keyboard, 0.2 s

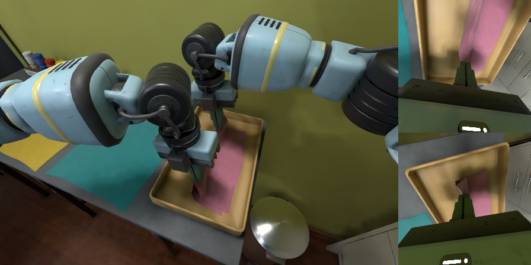R 54 359 351, 21 97 -8, 91 -23 -34, 2. L -3 360 192, 21 97 -8, 91 -22 -34, 2. Base. Head -3 49. Camera 417, 0 75 66, 100 0 0

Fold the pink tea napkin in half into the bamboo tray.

R> a7 f8 w3 l1 x2 L> a7 f8 w3 l1 x1
